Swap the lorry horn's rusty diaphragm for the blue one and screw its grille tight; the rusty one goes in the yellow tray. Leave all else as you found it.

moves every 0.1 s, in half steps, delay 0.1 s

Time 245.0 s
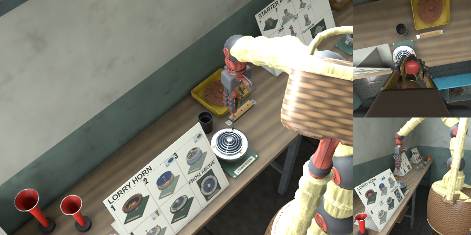C555 R526826489500600500573500568030e567700410

R504496499500496500500
hold
hold
R502502499
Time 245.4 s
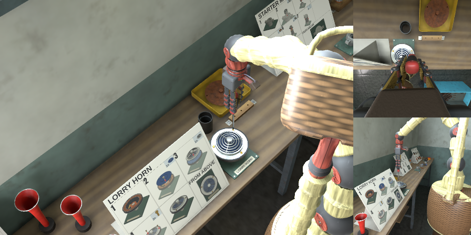C555 R527826489500600500570500571030e567700410

R500506500
R500504500
hold
hold
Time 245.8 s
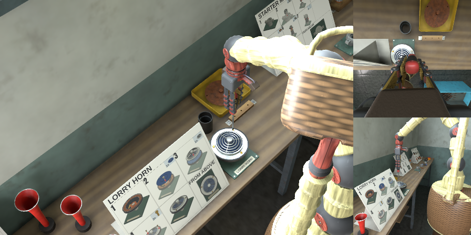C555 R526827489500600499570500571030e567700411

R503498497502544501500
R503498497502588501500
R504498499501606502500
R504498499501608502500
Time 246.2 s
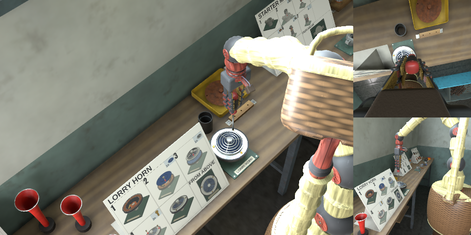C555 R526827489501600500593499536030e567700411

R504498499501608502500
R503498497501608502500
R501500498501608502500
R501500498501606502500
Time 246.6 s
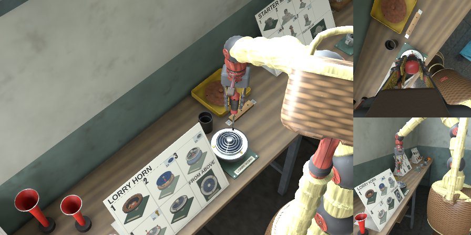C555 R527827489500600500591499458030e567700411

R501500498501606502500
R501500498501608502500
R501500498501608502500
R502500499501608502500
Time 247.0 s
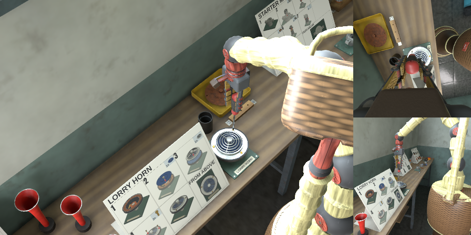C555 R527827489501600500533499406030e567700411

R502500499502608501500
R502500499502606501500
R502500499502606501500
R504498499502600501500
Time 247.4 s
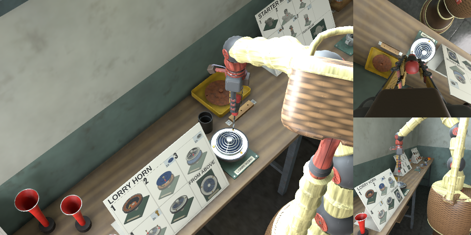C555 R526827488501600499455500410030e567700411

R504494499502558501500
R504488499502506501500
R502488499502452501500
R501492498501414502500
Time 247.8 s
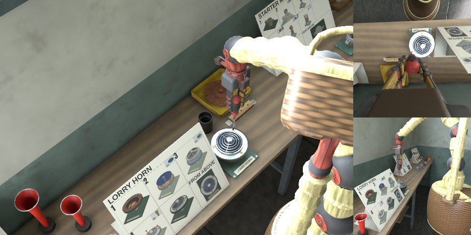C555 R527826489500600500432500426030e567700410

R503496497500398500500
R504496499499394498500
R504496499499394498500
R504496499500394500500
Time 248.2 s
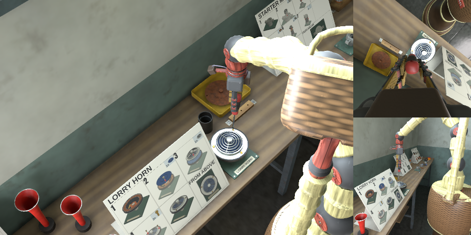C555 R527826488500600500501500400030e567700410

R504496499500396500500
R504496499500396500500
R502496499500394500500
R502496499500394500500
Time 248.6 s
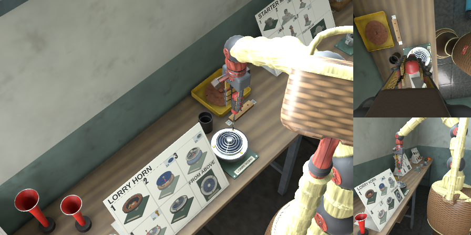C555 R527826489500600500572500430030e567700410

R502496499500394500500
R504498499500394500500
R504498499500394500500
R502496499500394500500
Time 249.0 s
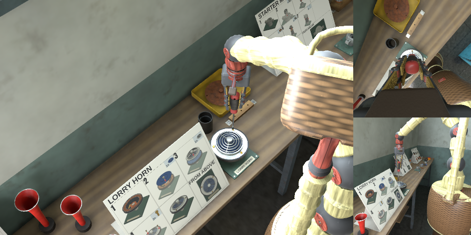C555 R527826489500600500600500502030e567700410

R502496499500394500500
R502496499502402499500
R504496499502438499500
R503496497
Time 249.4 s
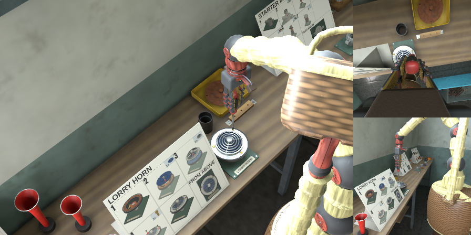C555 R526826489500600500573500568030e567700410

Re492494517
R502496499500500500500
hold
hold
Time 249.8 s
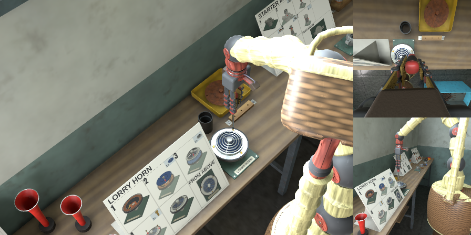C555 R526826489500600500570500571030e567699411

R503502497
R503506497
R503504497
hold
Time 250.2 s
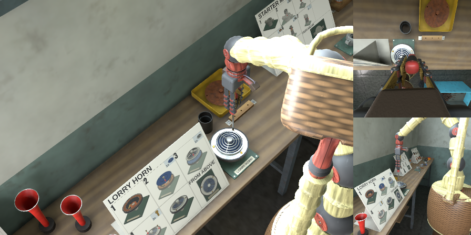C555 R527827489500600500570500571030e567699411

hold
R503498497500544500500
R503498497500588500500
R504498499498606501500
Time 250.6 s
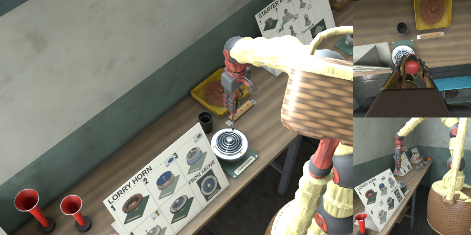C555 R526827489500600501589499545030e567699411

R504498499499608502500
R503498497501608502500
R503498497501608502500
R501500498501606502500
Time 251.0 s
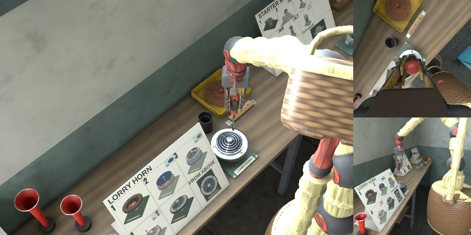C555 R527827488500600500594500467030e567699411

R502500499499606502500
R502500499501608502500
R502500499501608502500
R502500499501608502500
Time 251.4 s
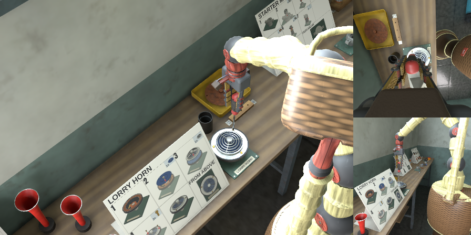C555 R527827488501600500542500409030e567699411

R502500499501608502500
R502500499501608502500
R502500499502608501500
R502500499502608501500
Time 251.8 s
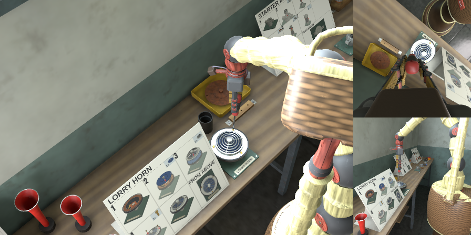C555 R527827488500600499464499407030e567700411

R502498499502598499500
R502494499502556499500
R502488499502506499500
R504486499502452499500
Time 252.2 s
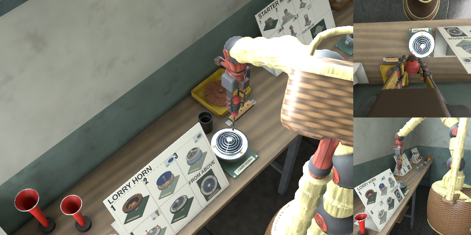C555 R526827488500600500428500431030e567700411

R504490499501414502500
R504496499500398500500
R502496499500396500500
R502496499500394500500
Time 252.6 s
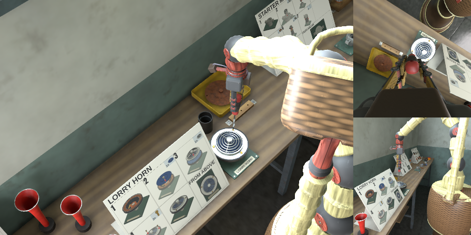C555 R527826489500600500491500400030e567699410

R504496499500394500500
R504496499500394500500
R504496499500394500500
R502498499500396500500
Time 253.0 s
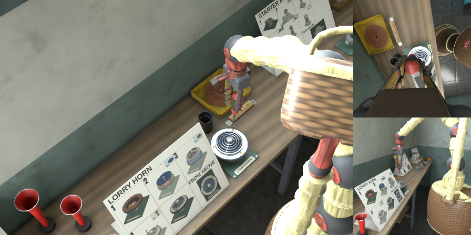C555 R527826489500600500557500418030e567699410

R502498499500396500500
R502496499499394498500
R503496497500394500500
R503496497500394500500
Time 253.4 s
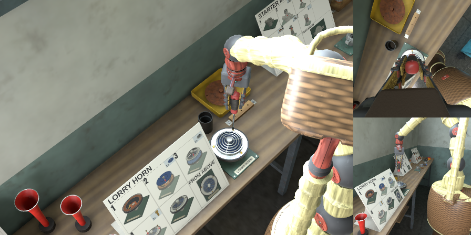C555 R527826489500600500600500492030e567699411

R504496499500394500500
R502496499502394499500
R502498499502402499500
R502496499500438500500
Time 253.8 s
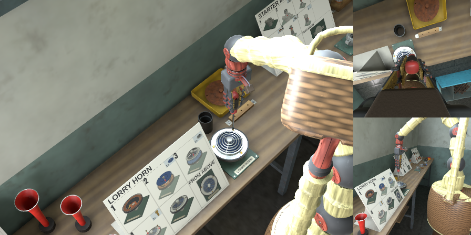C555 R527826489500600500577500564030e567699410

hold
hold
R503498497500500500500
hold
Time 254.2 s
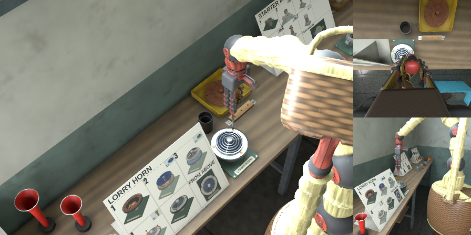C555 R527826489500600500571500571030e567699411

R502502499
R501504502
R502504499
hold
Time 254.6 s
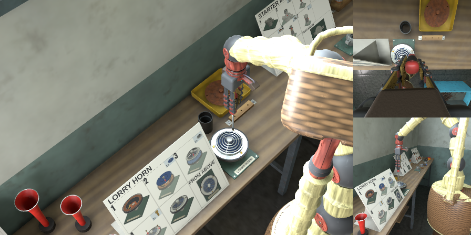C555 R526827489500600499570500571030e567700411

hold
R504498499
R503492497
hold
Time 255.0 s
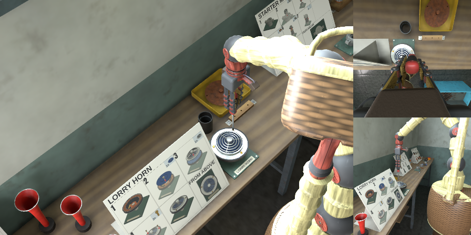C555 R526827489500600500570500571030e567700411

R503492497
hold
hold
R502502501
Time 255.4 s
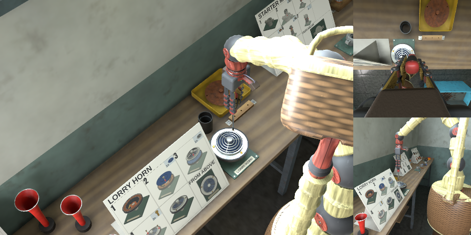C555 R526826489500600500571500571030e567699411

R501506502
R500504500
hold
hold
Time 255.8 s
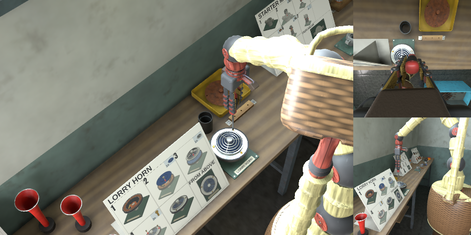C555 R526827489501600500571500571030e566700412

hold
R504498499501544502500
R504498499501588502500
R504498499501606502500
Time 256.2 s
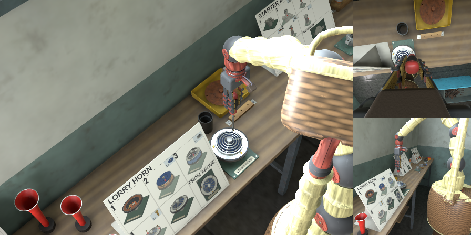C555 R526827489501600500589500545030e566700412

R503498497501606502500
R503498497502606501500
R503500497501608502500
R502500499501608502500
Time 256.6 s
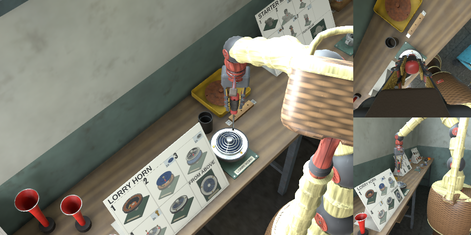C555 R527827489501600500595499468030e567700411

R502500499501608502500
R501500498501608502500
R503500497503608503500
R503500497503606503500
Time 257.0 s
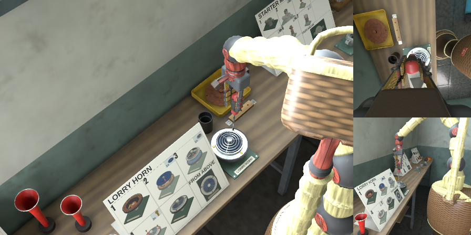C555 R527827489501600500542499409030e567700411

R502500499501606502500
R500500500501608502500
R502500499502608501500
R501500498502608501500
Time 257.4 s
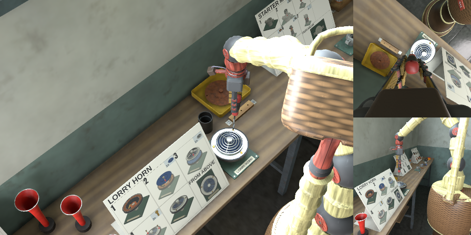C555 R526827489501600499464500407030e567700411

R504498499502600501500
R504494499502556501500
R502488499502506501500
R502488499502452499500
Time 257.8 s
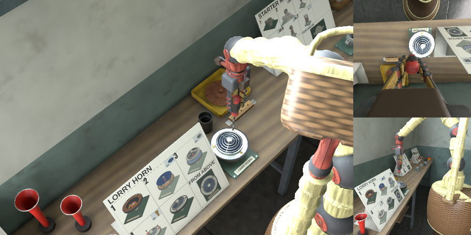C555 R527827488500600500429500430030e567700411

R502490499500414500500
R503496497500398500500
R504496499500394500500
R504496499500394500500
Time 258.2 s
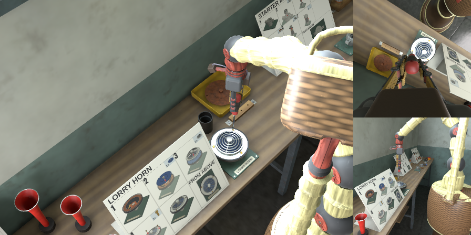C555 R527826488500600500492500400030e567699410

R504496499500396500500
R504496499500396500500
R504498499500394500500
R502496499500394500500
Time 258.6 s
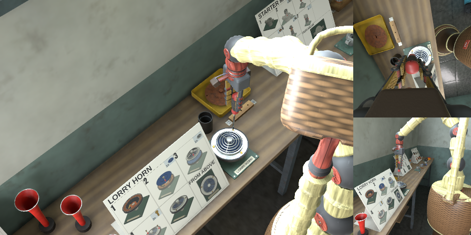C555 R527826489500600500565500424030e567699410

R502496499499394498500
R502496499499394498500
R502498499500394500500
R504496499500394500500
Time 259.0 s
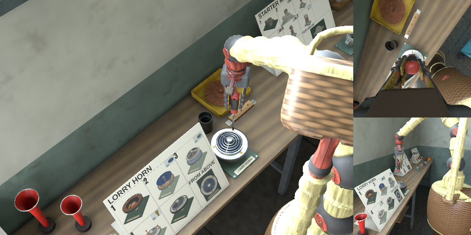C555 R526826489500600500600500492030e567700411

R504496499500394500500
R501496498500396500500
R501498498500402500500
R502496499500438500500
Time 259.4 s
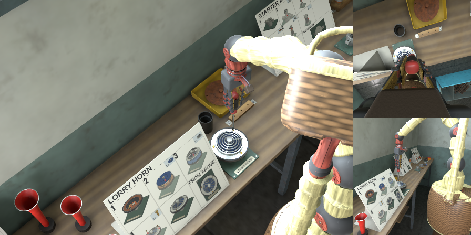C555 R526826489500600500577500564030e567700411

R504496499500478500500
hold
Re494492510
hold
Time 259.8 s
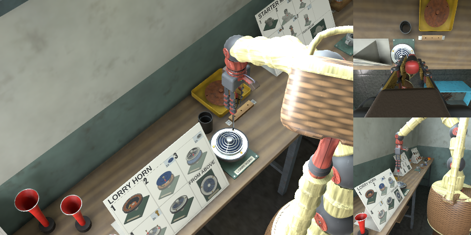C555 R527826489500600500571500571030e567699411

hold
R500502500500498500500
R500506500
R502504499
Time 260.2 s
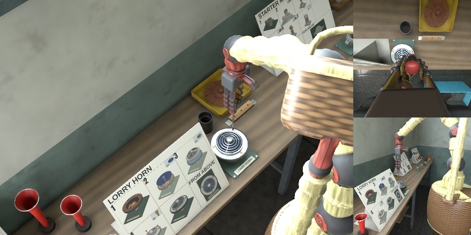C555 R526827489500600500570500572030e566699412

R502502499
hold
hold
R503498497
